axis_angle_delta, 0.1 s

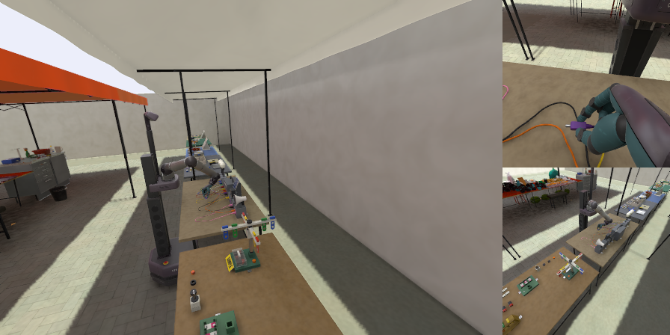R 385 -193 80, -10 -55 -83, -98 18 0, 1, tips 16 34 124, 22 55 126, 6 45 63, -10 43 56, -22 41 51. Base. Camera 266 -2136 882, 28 92 -27, 95 -31 -5

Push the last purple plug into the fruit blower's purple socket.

position: 2.2 -3.2 0.4; rotation: -0.05 -0.02 1.00 8.5; gripper: 0.0; thumb: 0.3 1.0 -0.3; index: -0.3 -1.2 -0.4; ring: 0.0 0.0 0.0; little: 0.0 0.0 0.0
base: 0.0 0.0 0.0
